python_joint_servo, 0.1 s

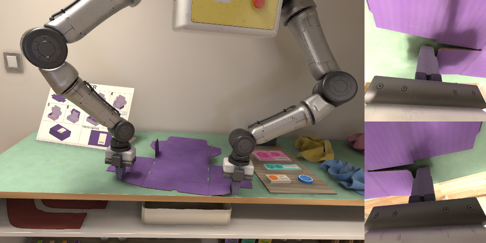R joints -36 19 -65 90 -29 -61 99, -125 -60 14, 0 -1 -100, -34 -94 1, 0. L joints -28 51 -55 102 1 -45 48, 14 318 13, 0 0 -100, -35 -94 0, 0. Torso joints 752. Base. Camera -795 321 466, 93 -25 -29, -24 -97 7
right.servo_j([-0.629, 0.329, -1.135, 1.573, -0.506, -1.072, 1.723])
right.gripper.move(0.000)
left.servo_j([-0.494, 0.896, -0.953, 1.778, 0.013, -0.792, 0.838])
left.gripper.move(0.000)
torso.move(0.752)
base.move(0.000, 0.000, 0.000)

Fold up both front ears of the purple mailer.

right.servo_j([-0.631, 0.324, -1.139, 1.585, -0.513, -1.066, 1.721])
left.servo_j([-0.506, 0.897, -0.952, 1.799, 0.013, -0.793, 0.843])
